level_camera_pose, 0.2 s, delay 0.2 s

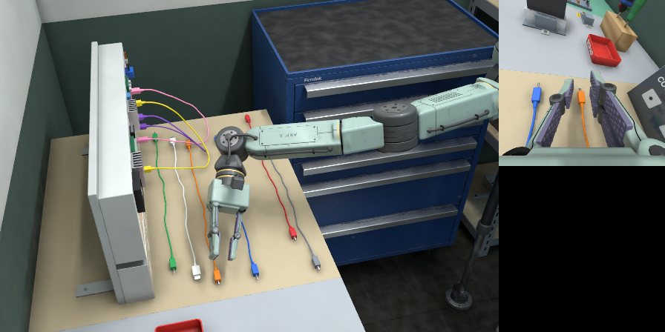R -78 850 791, -8 45 -89, -95 -31 -7, 25. Base. Camera 914, -2 62 78, 100 3 0
R481713448492545411405469493025 B500500500

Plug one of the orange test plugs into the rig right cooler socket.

R480715447492545411405469493025
